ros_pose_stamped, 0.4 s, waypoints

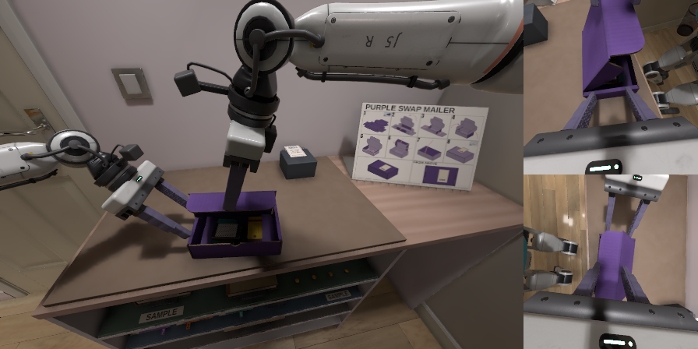R 423 72 195, 8 27 -96, 99 4 9, 50. L 445 196 78, 5 -60 -80, -100 -8 0, 70. Base. Camera 156 2 435, 81 2 -59, 3 -100 0
right_pose: {position: {x: 0.4229, y: 0.0719, z: 0.1951}, orientation: {x: -0.681, y: -0.719, z: -0.126, w: 0.064}}
right_gripper: {position: 0.0502}
left_pose: {position: {x: 0.4453, y: 0.1956, z: 0.0785}, orientation: {x: 0.696, y: -0.644, z: 0.234, w: 0.215}}
left_gripper: {position: 0.0695}
base: {forward: 0.0000, left: 0.0000, turn_left: 0.000}

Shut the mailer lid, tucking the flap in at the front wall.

right_pose: {position: {x: 0.4198, y: 0.0721, z: 0.1695}, orientation: {x: -0.665, y: -0.733, z: -0.132, w: 0.055}}
left_pose: {position: {x: 0.4449, y: 0.1962, z: 0.0687}, orientation: {x: 0.698, y: -0.647, z: 0.225, w: 0.210}}
left_gripper: {position: 0.0698}
